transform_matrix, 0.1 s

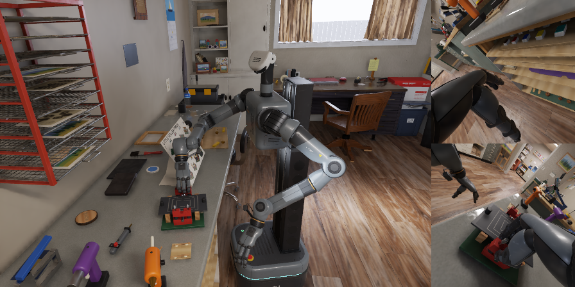R 484 186 832, 0 2 -100, 1 100 2, 16, tips 17 27 123, 25 60 125, 6 60 125, -14 59 121. L 240 436 634, 0 0 -100, -71 -70 0, 96, tips 17 13 122, 29 -106 123, 6 -107 125, -18 -107 121. Base. Camera 430 1312 1568, -8 -91 -41, -99 10 -4
right matrix: -1.000 0.008 0.001 0.484 0.008 1.000 0.018 0.186 -0.001 0.018 -1.000 0.832; gripper: 0.016; thumb: 0.017 0.027 0.123; index: 0.025 0.060 0.125; middle: 0.006 0.060 0.125; ring: -0.014 0.059 0.121
left matrix: 0.703 -0.711 -0.002 0.240 -0.711 -0.703 -0.005 0.436 0.002 0.004 -1.000 0.634; gripper: 0.096; thumb: 0.017 0.013 0.122; index: 0.029 -0.106 0.123; middle: 0.006 -0.107 0.125; ring: -0.018 -0.107 0.121
base: 0.000 0.000 0.000

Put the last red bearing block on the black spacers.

right matrix: -1.000 -0.003 0.000 0.485 -0.003 1.000 0.018 0.185 -0.001 0.018 -1.000 0.831; gripper: 0.019; thumb: 0.017 0.026 0.123; index: 0.025 0.062 0.125; middle: 0.006 0.062 0.125; ring: -0.014 0.062 0.121
left matrix: 0.703 -0.711 -0.002 0.240 -0.711 -0.703 -0.004 0.436 0.002 0.004 -1.000 0.634
